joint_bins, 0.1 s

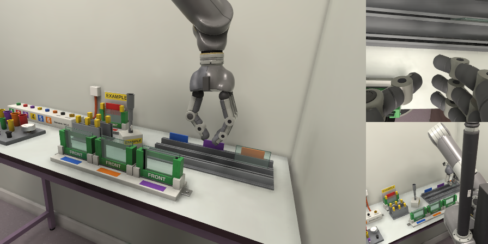R joints -35 46 -50 106 26 53 23, 600 -63 136, 3 -11 -99, 31 -94 11, 13, tips 0 -19 176, 30 17 178, 0 17 178, -30 17 178. Torso joints 821. Camera 120 -325 328, 76 58 -30, 62 -78 7

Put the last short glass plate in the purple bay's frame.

132 141 122 113 128 145 155 21 128 128 128 128 128 128 128 128 128 128 128 128 128
